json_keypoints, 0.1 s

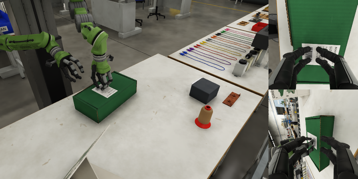R 424 -126 147, 87 0 -50, -50 0 -87, 40, tips 19 -28 147, 18 28 147, -18 28 147, -18 -27 147. L 536 -67 101, 1 0 -100, 100 0 1, 13, tips 18 15 147, 18 -14 147, -18 -14 147, -18 15 147. Base. Camera 1121 -613 663, -46 66 -60, 81 59 3
{"right": {"points": [319.6, -125.9, 206.7, 438.6, -126.0, 172.7, 408.5, -125.8, 120.6], "thumb": [18.6, -28.0, 146.9], "index": [18.4, 28.2, 146.9], "middle": [-18.4, 28.2, 146.8], "ring": [-18.4, -27.5, 147.2]}, "left": {"points": [535.1, -67.1, 221.0, 552.6, -67.1, 101.2, 519.6, -67.1, 100.9], "thumb": [17.9, 14.8, 146.8], "index": [18.4, -14.2, 146.6], "middle": [-18.4, -14.1, 147.1], "ring": [-18.4, 14.9, 147.2]}, "base": [0.0, 0.0, 0.000]}

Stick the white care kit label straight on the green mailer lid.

{"right": {"points": [319.9, -125.8, 206.0, 438.8, -126.0, 171.9, 408.7, -125.8, 119.9], "thumb": [18.7, -28.0, 146.9], "index": [18.4, 28.3, 146.9], "middle": [-18.4, 28.3, 146.8], "ring": [-18.4, -27.6, 147.1]}, "left": {"points": [535.8, -67.6, 208.0, 552.0, -67.3, 88.0, 519.7, -67.3, 88.0], "thumb": [17.7, 14.5, 146.6], "index": [18.4, -14.1, 147.1], "middle": [-18.4, -14.5, 147.2], "ring": [-18.4, 14.3, 147.5]}, "base": [-0.4, 0.2, 0.000]}
